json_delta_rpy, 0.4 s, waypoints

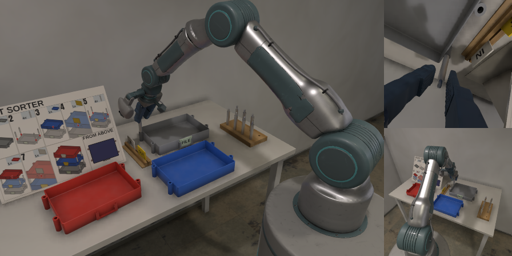R 710 370 896, 44 24 -87, -49 87 -1, 25. Camera -382 499 1465, 83 -27 -49, -31 -95 0

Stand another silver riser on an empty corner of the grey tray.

{"arm": {"position": {"x": -24.8, "y": -28.4, "z": 50.9}, "rotation": {"roll": 0.0, "pitch": 0.2, "yaw": 0.0}}}
